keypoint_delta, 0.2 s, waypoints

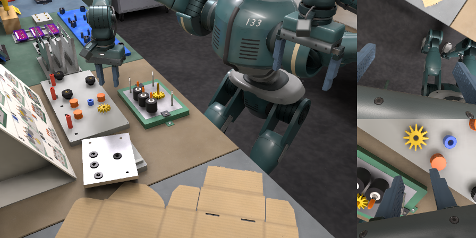R -216 562 950, 0 100 0, -98 0 21, 37. L 269 374 669, 0 100 0, -70 0 71, 110. Base. Camera 657, 0 60 80, 100 0 0

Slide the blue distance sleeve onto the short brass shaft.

R456522493499500500498500498 L500500500 B500500500
